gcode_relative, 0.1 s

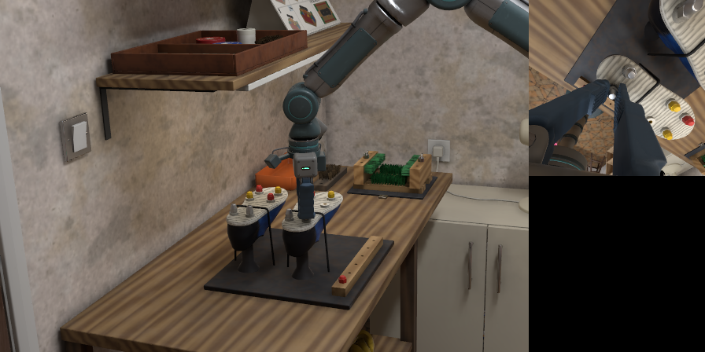R 656 -54 988, 1 -6 -100, 17 -98 6, 13. Camera 476 1542 1557, 16 -94 -29, -99 -15 -5

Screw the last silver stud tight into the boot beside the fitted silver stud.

G91 G1 X0.0 Y-1.3 Z1.1 A0.1 B0.0 C0.4 S23.2
